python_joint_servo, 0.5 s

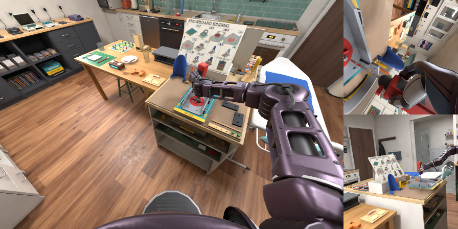R joints 90 30 -111 80 7 -48 26, 719 -158 193, 71 -61 -35, 65 76 0, 37, tips 14 12 105, 20 62 105, 5 61 105, -8 36 47, -18 35 43. Torso joints 720. Base. Head 0 50. Camera 129 -2 576, 64 0 -77, 0 -100 0
arm.servo_j([1.567, 0.523, -1.933, 1.394, 0.127, -0.842, 0.453])
arm.gripper.move(0.037)
arm.move_thumb(0.014, 0.012, 0.105)
arm.move_index(0.020, 0.062, 0.105)
arm.move_middle(0.005, 0.061, 0.105)
arm.move_ring(-0.008, 0.036, 0.047)
arm.move_little(-0.018, 0.035, 0.043)
torso.move(0.720)
base.move(0.000, 0.000, 0.000)
head.move(0.004, 0.878)

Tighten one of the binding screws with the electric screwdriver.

arm.servo_j([1.555, 0.504, -1.947, 1.390, 0.077, -0.878, 0.440])
arm.gripper.move(0.022)
arm.move_thumb(0.015, 0.041, 0.097)
arm.move_index(0.019, 0.048, 0.102)
arm.move_middle(0.005, 0.048, 0.100)
